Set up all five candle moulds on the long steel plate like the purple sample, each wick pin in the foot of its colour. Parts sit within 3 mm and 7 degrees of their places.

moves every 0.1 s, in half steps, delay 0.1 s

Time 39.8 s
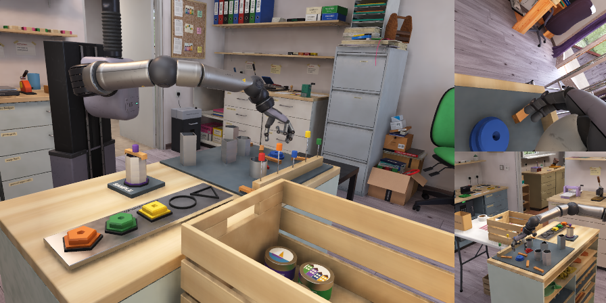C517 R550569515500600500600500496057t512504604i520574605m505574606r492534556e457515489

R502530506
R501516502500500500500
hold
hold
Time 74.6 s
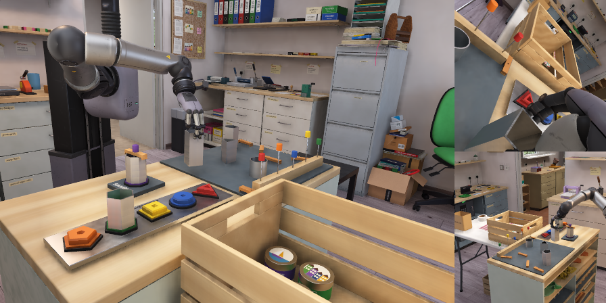C517 R482553461500600501548501412037t513514604i520563605m505563605r492534549e403502444

R485476315497470499500
R462476317497470499500
R443476323497470499500r500501499
R429478330497472499500
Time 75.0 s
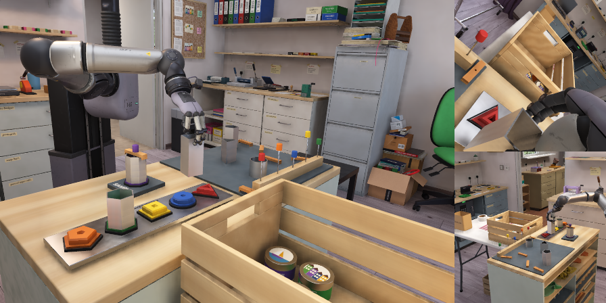C517 R480549431500600501561501421037t513514604i520563605m505563605r492535547e389510441

R426484348498474501500
R431492369498478501500
R448512406498482501500
R465530438
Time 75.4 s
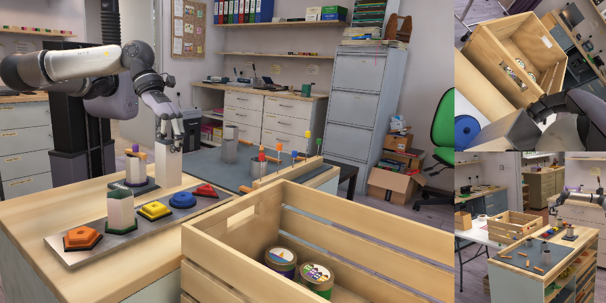C517 R470548407500600501571501430037t513514604i520563605m505563605r492536547e380517441

R481534468
R491530486
R497520497
R500514500
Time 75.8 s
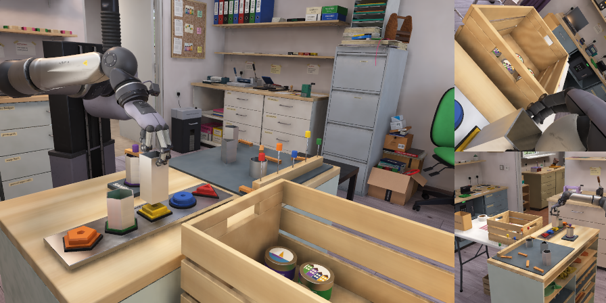C517 R466553401500600500573500432037t513514604i520563605m505563605r492536547e378520441

R501508502
hold
hold
hold
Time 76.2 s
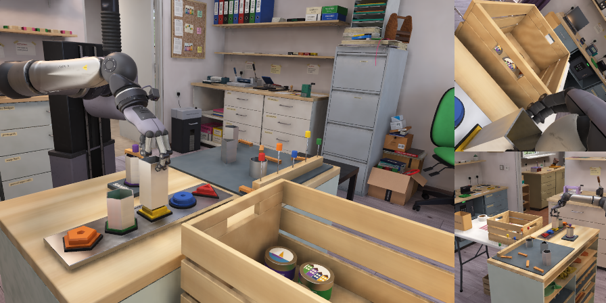C517 R466554401500600500573500432037t513514604i520563605m505563605r492536547e378520441

hold
R501498504
R501500504
hold
R501502504501500497500
hold
R499502503
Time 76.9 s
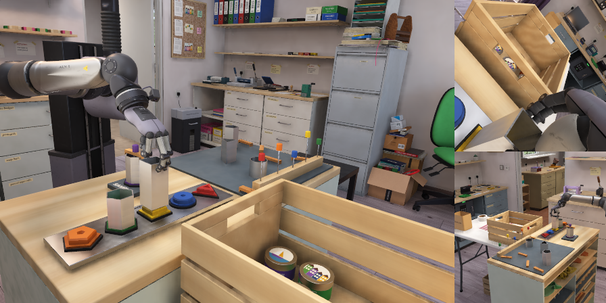C517 R466555401500600500573500432037t513514604i520563605m505563605r492536547e378520441

R499504503
R499504503
R501506502t502521495i500490498
R501508502
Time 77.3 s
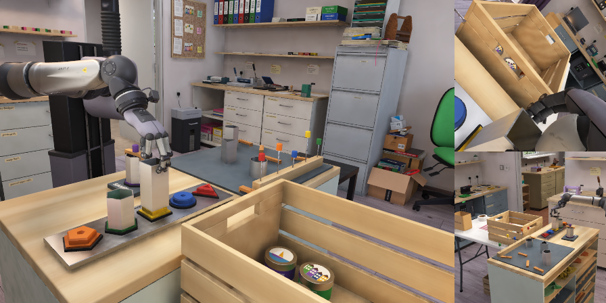C517 R466556401501600501573500432037t513514604i520563605m505563605r492536547e378521441

R501508502
R501510502t502516497i499492499m499492498
R499510503t500505500i499497500m500497500
R499508503t500499500i500501500m500501500
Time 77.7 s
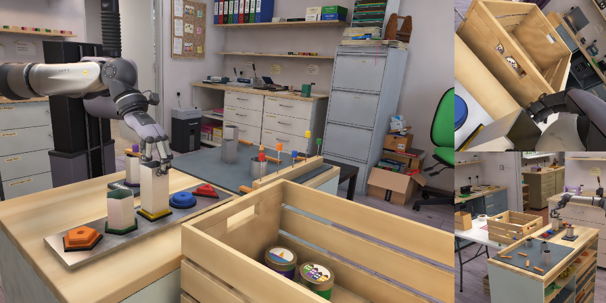C517 R466557401501600501573500432037t513513604i520563605m505563605r492536547e378521441

Rt500499500i500501500m500502500
R501502502
hold
hold
hold
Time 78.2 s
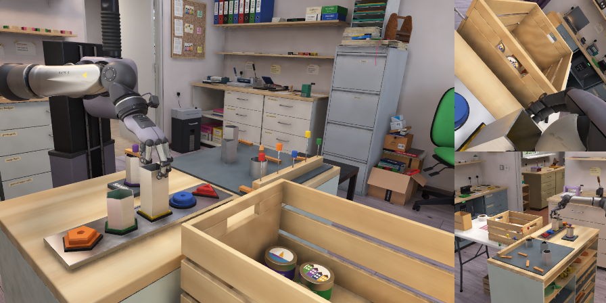C517 R466558401501600501573500432041t513511604i520565605m505565605r492536547e378521441

hold
R501498502t500496500i500505500m500504500
R501496502t499495500i500507500m500505500r500499504
R501494502r500498505
R499492503t500499500i500502500r500498506
R499482503m500501500r500499505
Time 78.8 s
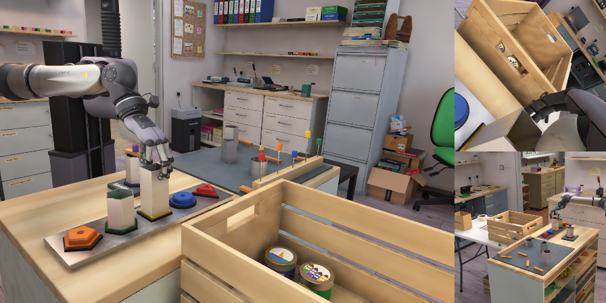C517 R466558401501600501573500432051t513507605i520571605m505570605r492534551e378521441

R501470504
R508456512498496501500r500500502
R520450523498492501500
R543460547498486501500
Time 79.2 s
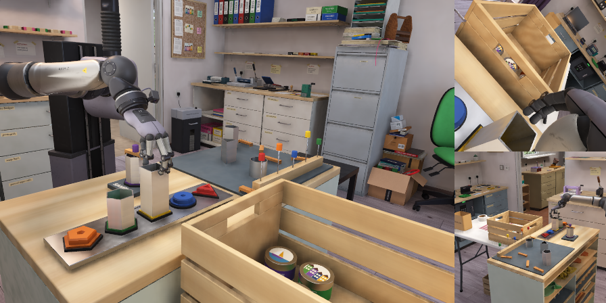C517 R467554402501600501574500433051t513508604i520571605m505570605r492534555e379520441

R566472573500478500500t500496500i500504500m500505500
R592484600500470500500t500494500i500506500m500506500e554460499
R609490620500464500500e572454501
R622492632500460500500e589448506
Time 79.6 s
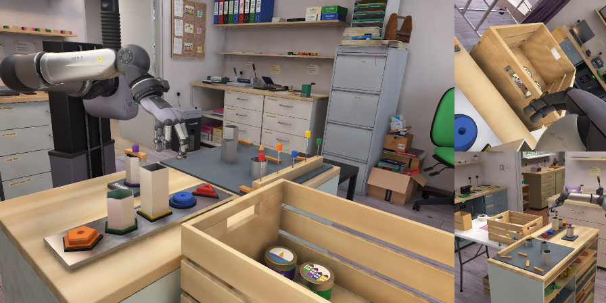C517 R477549413501600500582499442059t513504605i520575606m505575605r492534555e386513441

R626492639500460500500m500501500e599444513
R628492643500458500500e608448521
R628492643500458500500e617456528
R628494643500458500500e622464537
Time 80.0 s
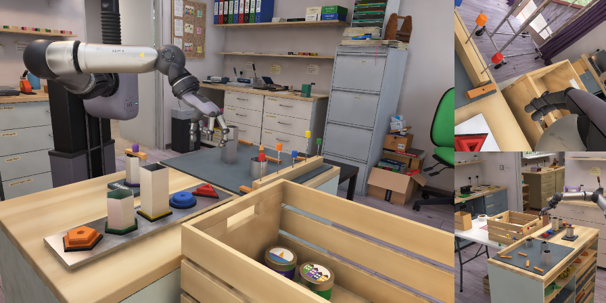C517 R497548434500600500592500461062t513502605i520577605m505576605r492534555e402505444

R628496643502458499500e623472546
R625504640502458499500e625486553
R617520630502462499500e616500556
R595550608499468498500e601518549
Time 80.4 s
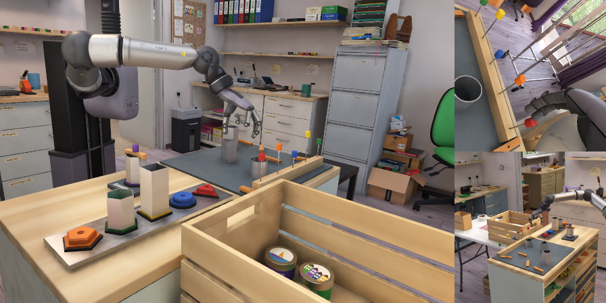C517 R517548456499600500599501483062t513502605i520577605m505576605r492534555e422501451

R571578582499476498500e575532536
R542586551
R522576527
R506554513
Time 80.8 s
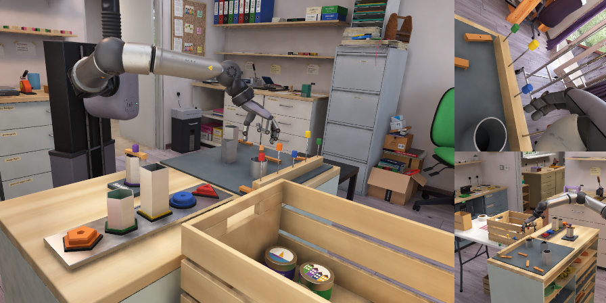C517 R528559468500600500600500496062t513502605i520577605m505576605r492534555e432506456

R500534506
hold
hold
hold
